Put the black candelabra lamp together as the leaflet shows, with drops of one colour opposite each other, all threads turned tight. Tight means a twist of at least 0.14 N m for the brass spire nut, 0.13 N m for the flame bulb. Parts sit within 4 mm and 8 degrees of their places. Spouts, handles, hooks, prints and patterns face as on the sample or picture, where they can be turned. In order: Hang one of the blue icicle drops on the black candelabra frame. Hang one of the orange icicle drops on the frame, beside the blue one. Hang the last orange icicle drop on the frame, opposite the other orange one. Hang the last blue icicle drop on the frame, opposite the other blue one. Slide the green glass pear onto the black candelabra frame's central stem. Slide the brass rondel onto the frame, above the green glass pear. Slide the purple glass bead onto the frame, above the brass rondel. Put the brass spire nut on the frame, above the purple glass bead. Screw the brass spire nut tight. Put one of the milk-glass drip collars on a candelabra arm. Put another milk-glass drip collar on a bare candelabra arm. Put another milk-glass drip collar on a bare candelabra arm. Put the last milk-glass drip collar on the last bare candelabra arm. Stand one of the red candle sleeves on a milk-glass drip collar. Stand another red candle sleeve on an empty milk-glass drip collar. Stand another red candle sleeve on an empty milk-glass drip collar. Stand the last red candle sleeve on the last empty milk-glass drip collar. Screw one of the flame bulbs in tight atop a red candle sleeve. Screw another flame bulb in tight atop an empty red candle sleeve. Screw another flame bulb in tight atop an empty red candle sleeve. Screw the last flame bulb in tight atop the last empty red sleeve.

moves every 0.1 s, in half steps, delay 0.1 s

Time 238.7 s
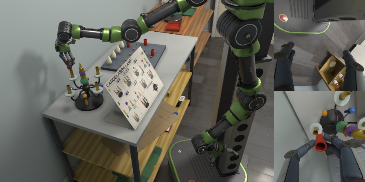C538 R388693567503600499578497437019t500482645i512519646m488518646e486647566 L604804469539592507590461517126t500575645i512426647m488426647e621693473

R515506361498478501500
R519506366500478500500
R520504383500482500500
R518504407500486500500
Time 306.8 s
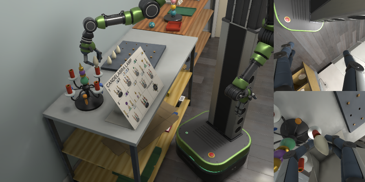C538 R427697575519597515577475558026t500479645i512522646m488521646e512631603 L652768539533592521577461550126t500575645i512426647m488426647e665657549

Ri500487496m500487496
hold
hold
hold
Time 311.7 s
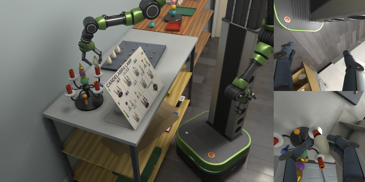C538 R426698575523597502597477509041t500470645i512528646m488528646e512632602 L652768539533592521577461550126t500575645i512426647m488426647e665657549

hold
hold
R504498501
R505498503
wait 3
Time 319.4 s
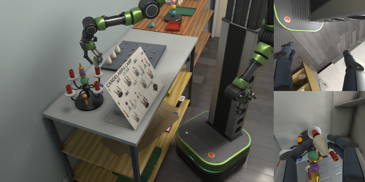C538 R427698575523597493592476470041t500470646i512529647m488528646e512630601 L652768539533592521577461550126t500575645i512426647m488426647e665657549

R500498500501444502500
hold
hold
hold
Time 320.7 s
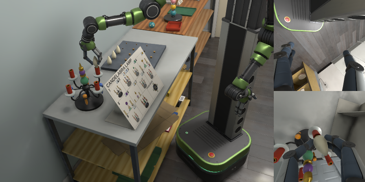C538 R427698576523597493593476472029t500477646i512522647m488523647e512631602 L652768539533592521577461550126t500575645i512426647m488426647e665657549

R505498503500642500500t500519492i500486495m500487496
R507498502502644499500m500487495
R507496502502644499500t500518493i500486495m500486495
R508496500502644499500
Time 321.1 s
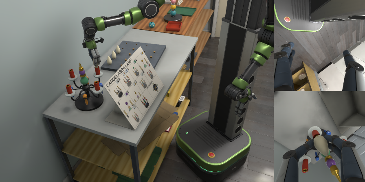C538 R427698576511597478544476414026t500479645i512521646m488522646e510629601 L651768539533592521577461550126t500575645i512426647m488426647e665657549

R508496500502644499500m500487496
R508496498500644500500
R505496496499644498500
R505496496499642498500
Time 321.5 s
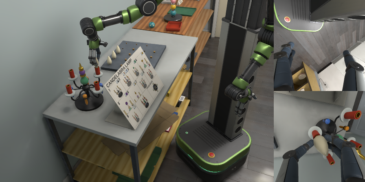C538 R428698576491597478466476409026t500479645i512521646m488521646e507625600 L652768539533592521577461550126t500575645i512426647m488426647e665657549

R505496495499642498500
R505496495499638498500
R503496495499614498500
R503496497498584499500
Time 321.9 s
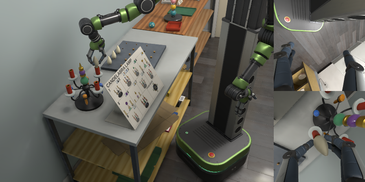C538 R428698576479597489415476453026t500478645i512521646m488521646e505622600 L652768539533592521577461550126t500575645i512426647m488426647e665657549

R501496498498562499500
R502496499498552501500
R502496499498550501500
R501496498498554501500
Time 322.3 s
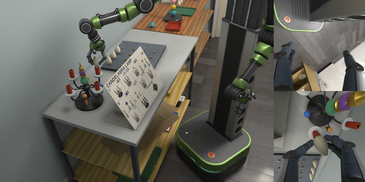C538 R428698575477597501403477503026t500478645i512521646m488521646e505622601 L652768539533592521577461550126t500575645i512426647m488426647e665657549

R501496498498578501500
R499496496500606500500
R499496496500630500500
R497496497500640500500
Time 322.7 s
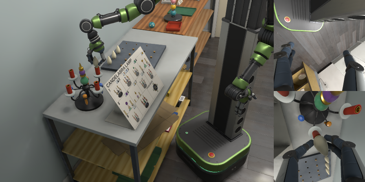C538 R428698575479597510412476542026t500478645i512520646m488521646e506623602 L652768539533592521577461550126t500575645i512426647m488426647e665657549

R497496497498644501500
R497496497498644501500
R496496499498644501500
R496496501498644501500
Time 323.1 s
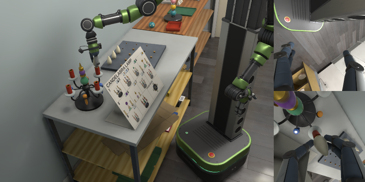C538 R427699575493597523470476592026t500478645i512521646m488521646e508627603 L651768539533592521577461550126t500575645i512426647m488426647e665657549

R496496501499644502500
R497496503499640502500
R499496502499618502500
R499496502501592502500
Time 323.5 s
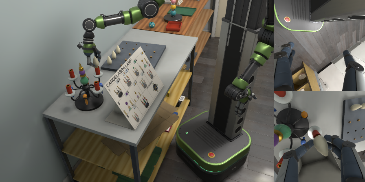C538 R427699575513597520547476585026t500478645i512520646m488521646e511630603 L651768539533592521577461550126t500575645i512426647m488426647e665657549

R500496500501568502500
R500496500501552502500
R500496500501534502500
hold
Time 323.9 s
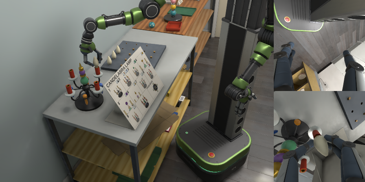C538 R426699575520597513578476557026t500478645i512521646m488521646e512632603 L652768539533592521577461550126t500575645i512426647m488426647e665657549

hold
R502496499
hold
hold
R502496499500498500500t500509497i500493498m500493498
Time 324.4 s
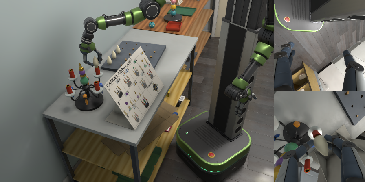C538 R426699575521597511584477548026t500479645i512521646m488521646e512632603 L652768539533592521577461550126t500575645i512426647m488426647e665657549

R502496499500492500500t500501500i500499500m500499500
R504496499501474502500t500498500i500501500m500501500
R504496499501450502500t500497500i500502500m500502500
R505498496500414500500t500496500i500503500m500503500
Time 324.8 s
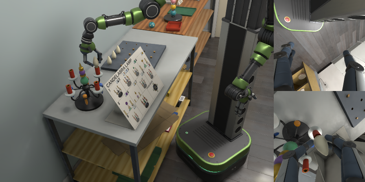C538 R426699575520597512582477552029t500477645i512522647m488523647e512632603 L652768539533592521577461550126t500575645i512426647m488426647e665657549

R508498498500384500500t500495500i500505500m500505500
R508498498500364500500i500505500m500505500
R508498498498358501500t500497500m500503500
R508498498498354501500
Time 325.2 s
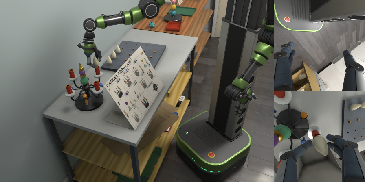C538 R427699575507597523531476592039t500472645i512528647m488528647e511631603 L652768539533592521577461550126t500575645i512426647m488426647e665657549

R508498500498354501500
R508498500498354501500
R507496502500354500500
R507498502499354498500
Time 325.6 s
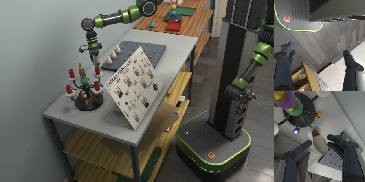C538 R427699575488597520452476585041t500471645i512529647m488528647e508627603 L652768539533592521577461550126t500575645i512426647m488426647e665657549

R507496502499354498500
R507498502499354498500
R505496505500354500500
R505498505500354500500
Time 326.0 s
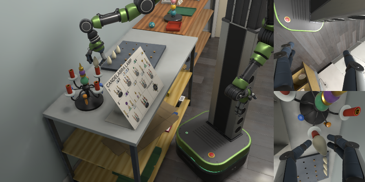C538 R427699576476597505405476521041t500471645i512529647m488528647e505623601 L651768539533592521577461550126t500575645i512426647m488426647e665657549

R504498505500356500500
R504498505502356499500
R502496506502354499500
R501496504502354499500
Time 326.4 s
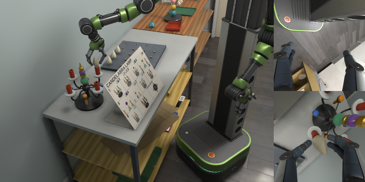C538 R427699576479597488415475453041t500471645i512529647m488528647e505622600 L652768539533592521577461550126t500575645i512426647m488426647e665657549

R499498504502354499500
R499498502502354499500
R499498502502354501500
R498496501501354502500
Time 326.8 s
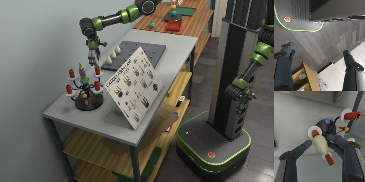C538 R427699576497597476489476404041t500471645i512529647m488528647e507624600 L652768539533592521577461550126t500575645i512426647m488426647e665657549

R500498500501354502500
R499498498501354502500
R499498498501354502500
R499498496501354502500
